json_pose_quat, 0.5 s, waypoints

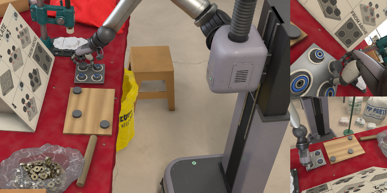R 563 -295 21, 0 1 -100, 93 -36 0, 19, tips 14 18 90, 14 60 91, 5 38 53, -9 36 48. Base. Camera 586 1229 1322, -13 -71 -70, -99 14 4
{"arm": {"position": [0.563, -0.295, 0.021], "rotation": [0.002, -0.824, -0.567, -0.002], "gripper": 0.019, "thumb": [0.014, 0.018, 0.090], "index": [0.014, 0.060, 0.091], "middle": [0.005, 0.038, 0.053], "ring": [-0.009, 0.036, 0.048]}, "base": [0.000, 0.000, 0.000]}

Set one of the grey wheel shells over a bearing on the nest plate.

{"arm": {"position": [0.563, -0.295, 0.020], "rotation": [0.003, -0.824, -0.566, -0.002], "gripper": 0.026, "thumb": [0.012, 0.012, 0.090], "index": [0.013, 0.065, 0.091], "middle": [0.005, 0.037, 0.054], "ring": [-0.009, 0.035, 0.049]}}
